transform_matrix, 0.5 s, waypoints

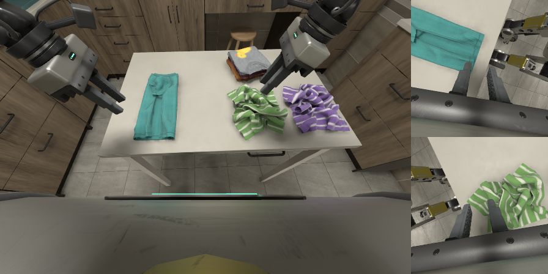R 384 -155 1024, 0 34 -94, 98 -16 -6, 29. L 323 207 1023, 1 -34 -94, -99 -16 5, 29. Base. Head 0 62. Camera 100 0 1268, 47 0 -88, 0 -100 0
right matrix: 0.174 0.985 0.001 0.384 0.927 -0.164 0.338 -0.155 0.333 -0.058 -0.941 1.024; gripper: 0.029
left matrix: 0.171 -0.985 0.007 0.323 -0.925 -0.163 -0.343 0.207 0.339 0.052 -0.939 1.023; gripper: 0.029
base: 0.000 0.000 0.000
head: -0.001 1.082

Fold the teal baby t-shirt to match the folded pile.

right matrix: 0.175 0.984 -0.004 0.387 0.927 -0.164 0.338 -0.155 0.333 -0.063 -0.941 1.023
left matrix: 0.172 -0.985 0.002 0.327 -0.925 -0.163 -0.343 0.207 0.338 0.057 -0.939 1.021
base: 0.083 -0.001 -0.030
